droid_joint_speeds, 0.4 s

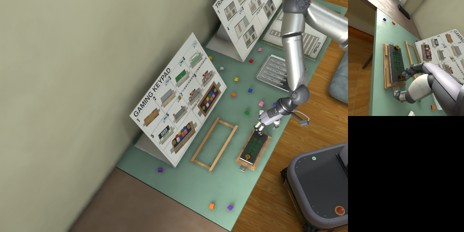R joints 124 37 42 133 51 59 -70, 432 -72 53, -1 0 -100, 100 -4 -1, 40, tips 12 13 104, 20 66 105, 6 66 105, -8 34 55. Torso joints 745. Base. Camera 816 546 1312, -4 -53 -85, -97 24 -10

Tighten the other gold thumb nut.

[0.27, 0.12, -0.53, -0.23, 0.14, -1.25, -1.42, 0.51, 0.000, 0.000, 0.000, 0.000, 0.000, 0.000, 0.000, 0.000, 0.000, 0.000, 0.000, 0.000, -0.003, 0.000, 0.000, 0.000]
